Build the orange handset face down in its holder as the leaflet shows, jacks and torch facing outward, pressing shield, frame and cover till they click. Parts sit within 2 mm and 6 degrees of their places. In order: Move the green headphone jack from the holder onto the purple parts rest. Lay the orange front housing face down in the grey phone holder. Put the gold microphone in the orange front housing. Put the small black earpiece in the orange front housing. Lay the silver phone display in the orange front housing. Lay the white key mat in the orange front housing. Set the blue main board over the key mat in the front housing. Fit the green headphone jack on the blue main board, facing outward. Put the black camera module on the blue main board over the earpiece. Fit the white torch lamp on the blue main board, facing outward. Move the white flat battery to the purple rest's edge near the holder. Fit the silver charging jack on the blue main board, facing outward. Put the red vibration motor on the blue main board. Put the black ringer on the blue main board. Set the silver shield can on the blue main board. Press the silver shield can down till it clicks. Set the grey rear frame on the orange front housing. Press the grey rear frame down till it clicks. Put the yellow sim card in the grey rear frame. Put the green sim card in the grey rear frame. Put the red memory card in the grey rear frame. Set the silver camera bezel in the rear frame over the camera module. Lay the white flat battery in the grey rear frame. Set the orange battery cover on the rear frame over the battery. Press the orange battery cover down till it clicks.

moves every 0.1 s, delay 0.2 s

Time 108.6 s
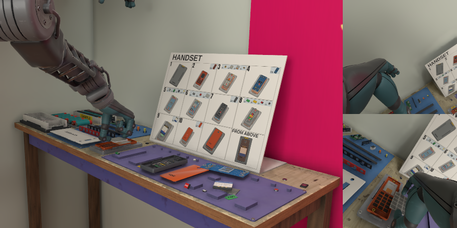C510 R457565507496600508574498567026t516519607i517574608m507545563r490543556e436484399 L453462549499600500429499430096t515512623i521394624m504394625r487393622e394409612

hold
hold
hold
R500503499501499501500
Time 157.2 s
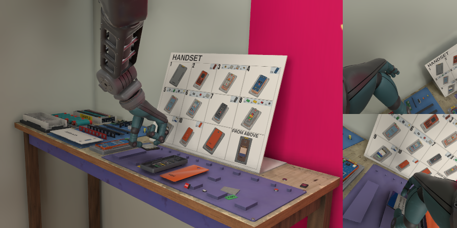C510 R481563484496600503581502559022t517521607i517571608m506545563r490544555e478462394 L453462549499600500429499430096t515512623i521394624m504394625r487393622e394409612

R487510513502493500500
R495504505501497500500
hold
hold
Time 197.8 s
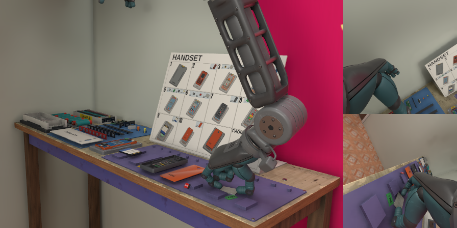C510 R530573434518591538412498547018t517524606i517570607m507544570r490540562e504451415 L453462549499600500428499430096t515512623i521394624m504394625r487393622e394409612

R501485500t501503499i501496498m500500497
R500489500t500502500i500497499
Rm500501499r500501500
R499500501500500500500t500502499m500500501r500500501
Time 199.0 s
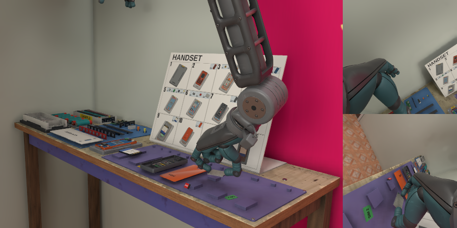C510 R523565442520591537414499551018t517524606i517570608m507544567r490541559e502439406 L453462548499600500428499430096t515512623i521394624m504394625r487393622e394409612

R462496543500505501500
R463497544500505501500
R462498544500505500500
R462498544500505500500
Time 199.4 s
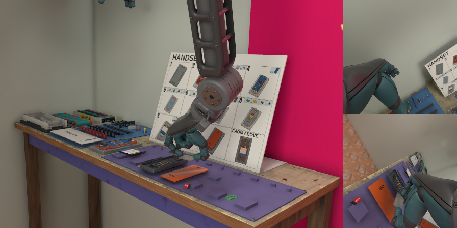C510 R507562460522591535418498557018t517524606i517570608m507544568r490541560e500436403 L453462549499600500428499430096t515512623i521394624m504394625r487393622e394409612

R462499544500505501500
R463500544500505501500
R464501542500505500500
R464501541500504500500
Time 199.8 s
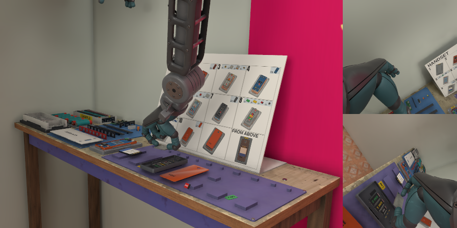C510 R491561478524591532422498563018t517524606i517570608m507544568r490541560e501439405 L453462549499600500428499430096t515512623i521394624m504394625r487393622e394409612

R464502540500504500500i501497498
R465503541501505500500
R464505541501505500500
R463507543501505500500
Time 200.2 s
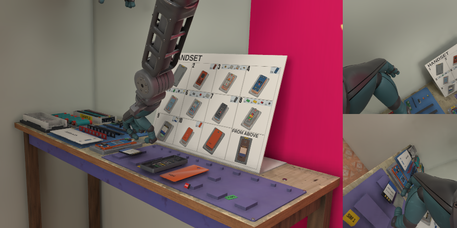C510 R476562495526592530427498568018t517524606i517570608m507544568r490541560e501450410 L453462549499600500428499430096t515512623i521394624m504394625r487393622e394409612

R468509538500504500500i500497499
R475511529500503500500
R486508516500502500500
R494503507
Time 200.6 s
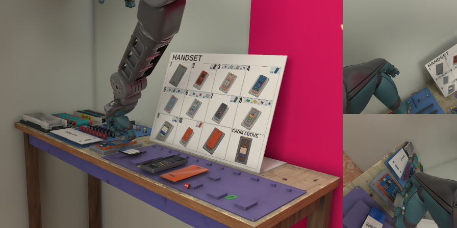C510 R462565512528592529431498573018t517524606i517570607m507544568r490541560e495467415 L453462549499600500428499430096t515512623i521394624m504394625r487393622e394409612

hold
hold
R500503499500501500500
R501506499499501501500
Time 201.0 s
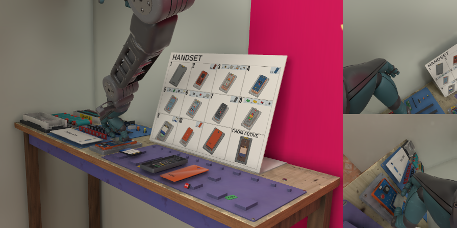C510 R458567516528592528433498574018t517524606i517570607m507544568r490541560e493472418 L453462549499600500428499430096t515512623i521394624m504394625r487393622e394409612

R500505500
R501503501
hold
hold
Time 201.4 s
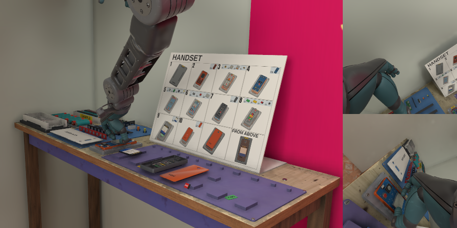C510 R458568516528592527434498575018t517524606i517570607m507544568r490541560e493473418 L453462549499600500428499430096t515512623i521394624m504394625r487393622e394409612

Rt500503499i501496499
Rm500500499r500500499
Rt500504499i501495499m500501498r500501498
Rt500505499m500500497
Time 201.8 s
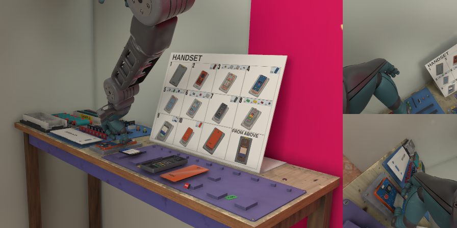C510 R458568516528592528434498575018t517524606i517569607m507544568r490541560e493473418 L453462549499600500428499430096t515512623i521394624m504394625r487393622e394409612

R499501499500500499500i501494498m500500497r500501498
Rm500501498r500501498
Rm500501498
R500501500t500506498
hold
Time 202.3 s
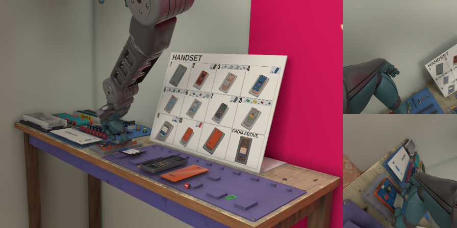C510 R458568516528592528434498575018t517524607i517569607m507544564r490543557e492473418 L453462549499600500428499430096t515512623i521394624m504394625r487393622e394409612

Rt500504498i500496499
Rt500501500i500498500
Rt500499500i500501500
Rt500497500i500502500
hold
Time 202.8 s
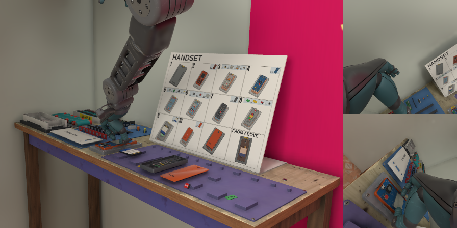C510 R458568516528592528434498575018t516524607i517569607m507545563r490543556e492473418 L453462549499600500428499430096t515512623i521394624m504394625r487393622e394409612

Rm500500502r500499501
Ri500501500
R500497500m500500501r500500501
R500494500
R501489500m500499503r500499503
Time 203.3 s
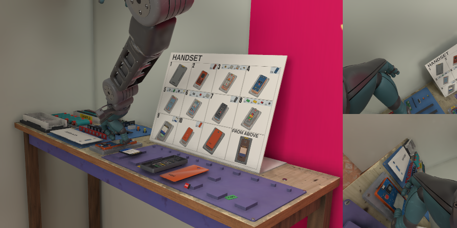C510 R458569516528592527434498575022t516521607i517571607m507545564r490542557e492474418 L453462549499600500428499430096t515512623i521394624m504394625r487393622e394409612

R500486501t500501500m500499506r500499505
R500490500m500500506r500498506
R500496500m500500506r500499505
hold
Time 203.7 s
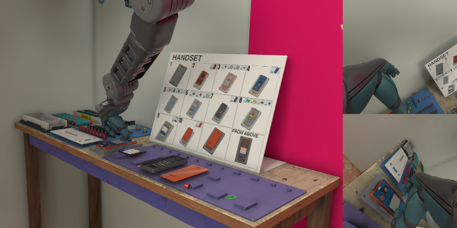C510 R458565516528592527434498575022t517521607i517572607m507544567r490542560e493471417 L453462549499600500428499430096t515512623i521394624m504394625r487393622e394409612

Rm500499503r500500502
R500500500499500501500t500505500i500495501
R500501500496500504500
R501502501493500508500t501504500i501495500
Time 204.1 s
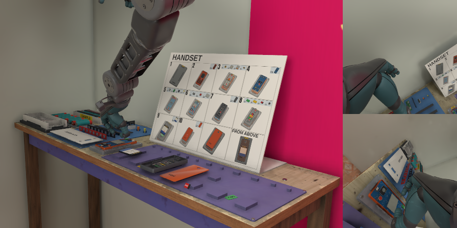C510 R458564516528592527434498575021t517522607i517572607m507544573r490541565e494471417 L453462549499600500428499430096t515512623i521394624m504394625r487393622e394409612

R502502501492500511500t501502500i501494500
R501502501491500512500
R500503501491500511500t500502500i500497500
R501503501491500511500t500503500
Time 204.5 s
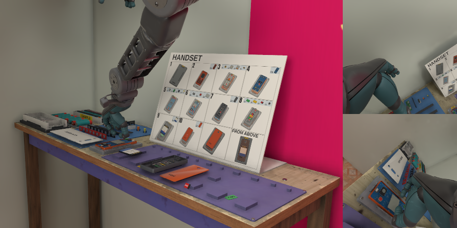C510 R458565516519596520434498575013t517527607i518566608m507543574r490541566e499468422 L453462549499600500428499430096t515512623i521394624m504394625r487393622e394409612

R501503500491500511500t500503500
R502503501491500511500t500500499i500498499
R501505501t500502498i501496498m500500498r500500498
R501508500t500501500i500501500m500501500r500499500
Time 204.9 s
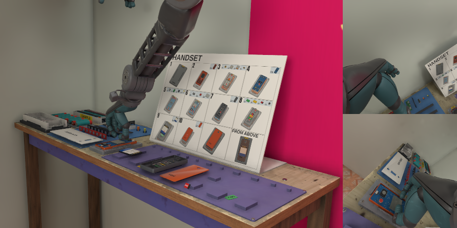C510 R457566515504600507434497575008t517530607i518563608m507543574r490541566e507463433 L453462549499600500428499430096t515512623i521394624m504394625r487393622e394409612

R498509498i500502501
R499508499
Rr500500501
R500503500
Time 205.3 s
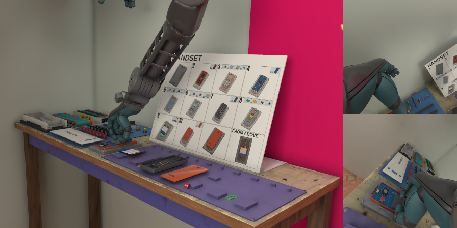C510 R457569515498600502434497575007t517531606i518562608m507544573r490540565e510461440 L453462548499600500428499430096t515512623i521394624m504394625r487393622e394409612

hold
Ri499500501
Rt500500501
R500506499
R500508499
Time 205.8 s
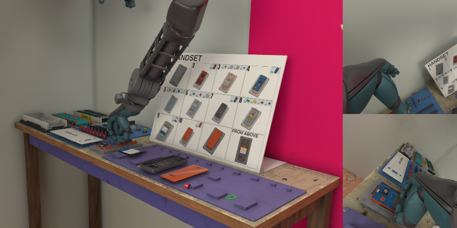C510 R457569515498600502434497575007t518531606i518563607m507544574r490540566e510462441 L453462549499600500428499430096t515512623i521394624m504394625r487393622e394409612

R500510499
R500510499
hold
Ri500501502
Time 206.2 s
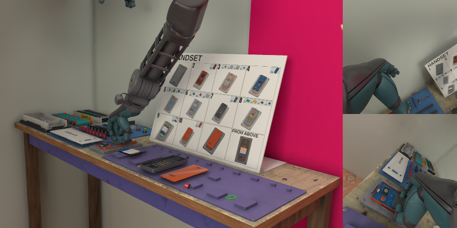C510 R457570515498600502434497575007t518531605i518563607m507544574r490540566e510462441 L454462548499600500428499430096t515512623i521394624m504394625r487393622e394409612

R499508499t500502500i500498500m500499499r500500499
R499506499t500505499i500496499m500500497r500500497
R499503500
R500500499m500500497r500500497
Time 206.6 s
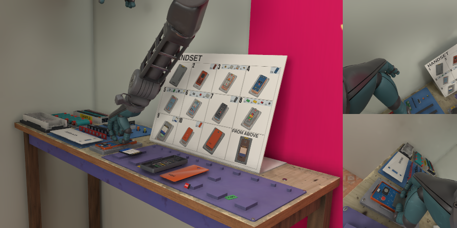C510 R458570515498600502434497575007t518532605i518563606m507544574r490540566e510462441 L454462548499600500428499430096t515512623i521394624m504394625r487393622e394409612

R500498498m500500497r500500497
R500496499t500499501i500499501m500500497
Rt500495502i499503502m500500502r500500504
R500498501m499501504
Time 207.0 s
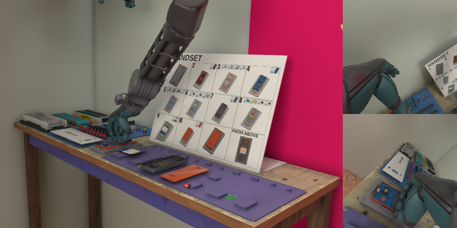C510 R458570515498600502434497575000t518536604i518559606m507544570r490540562e510462440 L453462549499600500428499430096t515512623i521394624m504394625r487393622e394409612

hold
Rm500500502
hold
Rm500500501
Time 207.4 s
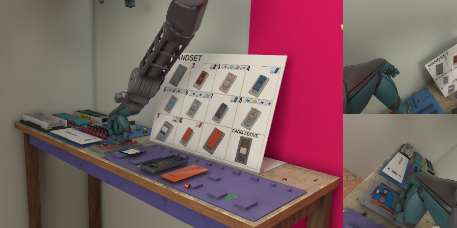C510 R457569515498600502434497575006t518532606i518562608m506545572r490540566e510461440 L453462549499600500428499430096t515512623i521394624m504394625r487393622e394409612

Rm500500502
R500503500
R500505500
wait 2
R500498500
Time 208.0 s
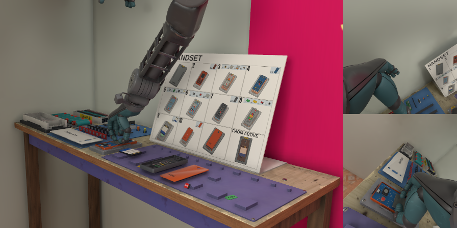C510 R457569515498600502434497575006t518532606i518562607m506544574r490540566e509462440 L453462549499600500428499430096t515512623i521394624m504394625r487393622e394409612

R500494500
R500486500
R500481500
R500486500
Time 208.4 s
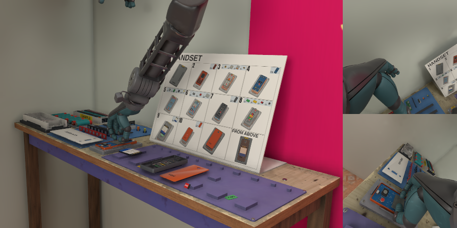C510 R457568515498600502434497575007t518532606i518563608m506544574r490540566e510461440 L453462549499600500428499430096t515512623i521394624m504394625r487393622e394409612

hold
hold
R500500500
R500499500500501501500t499494500i499506500
R498498498499506501500t498484504i497518503
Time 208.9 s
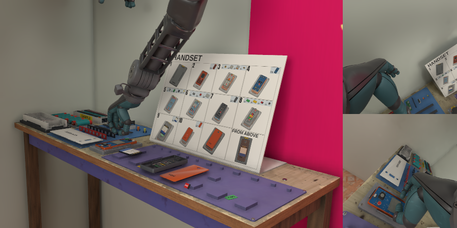C510 R457563515498600502434497575007t518532606i518563608m506544574r490540566e510459437 L453462549499600500428499430096t515512623i521394624m504394625r487393622e394409612

R496497496499512501500t497482510i498519509
R495497495499517501500t497486509i499513508
R497497495499519501500t498492506i500507506
R497497495499520500500t500495502
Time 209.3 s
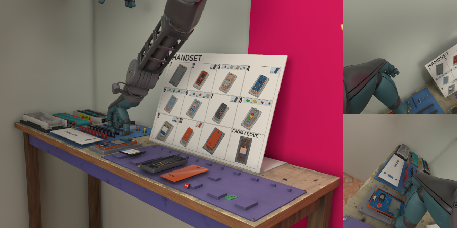C510 R457562515497600501440497580028t516518611i515578612m506544575r490540566e508461433 L453462549499600500428499430096t515512623i521394624m504394625r487393622e394409612

R496498494499520500500t500497501
R495499494499520501500t501498500
R496499495499521501500
R496499496499521500500
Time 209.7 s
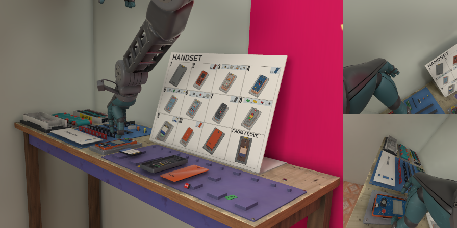C510 R455561512496600501465498594040t515509617i515585618m506544575r490540566e499466420 L453462549499600500428499430096t515512623i521394624m504394625r487393622e394409612

R495500495499520500500
R495500495499520500500
R496500495498520500500
R495499495498520500500e483509492
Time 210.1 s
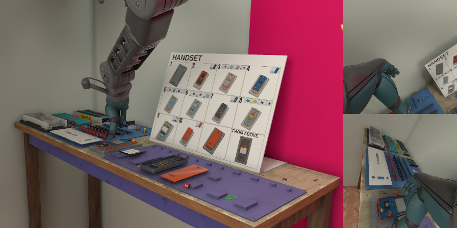C510 R453561511495600500494499600041t515508617i515585618m506544575r490540566e490471412 L453462549499600500428499430096t515512623i521394624m504394625r487393622e394409612

R495499496498520500500
R496500495498520500500
R495501495499520501500
R495501495499520500500
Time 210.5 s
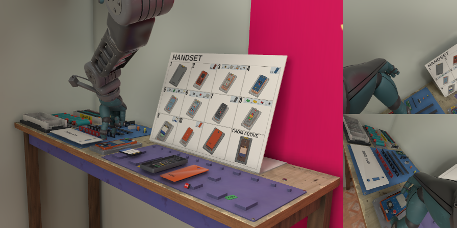C510 R452560508495600499523502597041t515508616i515585618m506544575r490540566e482475408 L453462549499600500428499430096t515512623i521394624m504394625r487393622e394409612

R496500495498520500500
R495500495498520500500
R496501495498520500500
R495502495497520500500
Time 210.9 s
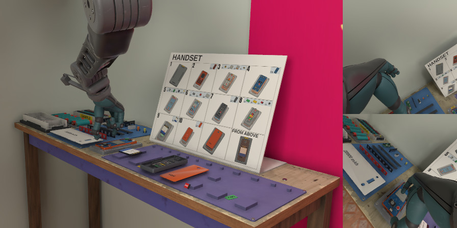C510 R450561506493600499550504586041t515508616i515585618m506544575r490540566e474479406 L453462549499600500428499430096t515512623i521394624m504394625r487393622e394409612

R495502495497520500500
R495502495498519500500
R496502495498519499500e480511504
R496503496498516500500
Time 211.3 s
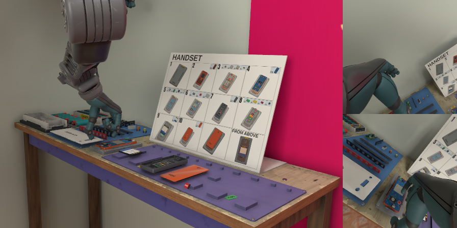C510 R448561504492600498573507568041t515508616i515585618m506544575r490540566e464484405 L453462549499600500428499430096t515512623i521394624m504394625r487393622e394409612

R497503498498512500500
R499502499499507500500
hold
R500500500
